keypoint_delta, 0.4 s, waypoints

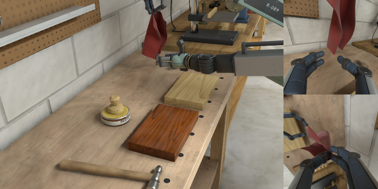R 34 282 1271, -24 93 28, -80 -36 49, 0, tips 0 -7 145, 12 6 146, -12 3 146. L 68 464 1193, -61 17 77, 79 1 62, 33, tips 0 25 145, 12 -24 146, -12 -24 147. Camera 615, -2 47 88, 100 5 0

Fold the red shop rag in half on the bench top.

R500500501505502498497499502t500513493i500489495m500491496 L500502550483501488499501495t500494499i500506499m500506499
